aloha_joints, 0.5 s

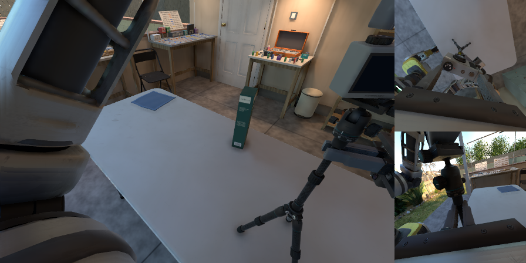R joints 37 5 -9 90 -77 95 -54, 428 1 410, -28 96 -4, 96 28 0, 12. L joints 137 -1 -103 49 135 -111 -80, 429 0 610, 0 1 -100, 73 -68 0, 84. Torso joints 476. Base. Camera 108 54 623, 62 49 -61, 62 -79 0
[2.389, -0.009, -1.804, 0.860, 2.350, -1.935, -1.403, 0.76, 0.649, 0.082, -0.163, 1.573, -1.352, 1.656, -0.946, 0.11, 0.476, 0.000, 0.000, 0.000]

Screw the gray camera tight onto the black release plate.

[2.451, 0.000, -1.964, 0.942, 2.484, -1.834, -0.369, 0.76, 0.647, 0.082, -0.163, 1.573, -1.352, 1.657, -0.948, 0.09, 0.477, 0.000, 0.000, 0.000]
